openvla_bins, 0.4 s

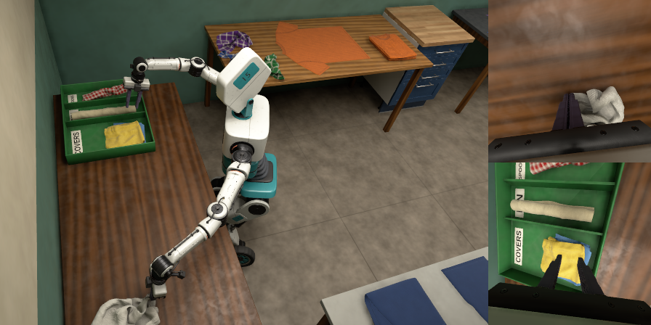R -612 -312 2103, -34 71 62, 87 -1 49, 40. L -376 554 1587, -29 67 68, 27 74 -61, 2. Base. Camera 1606, 12 -66 -74

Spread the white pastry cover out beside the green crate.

128 128 128 128 128 128 79 133 112 114 125 124 131 2 128 128 128
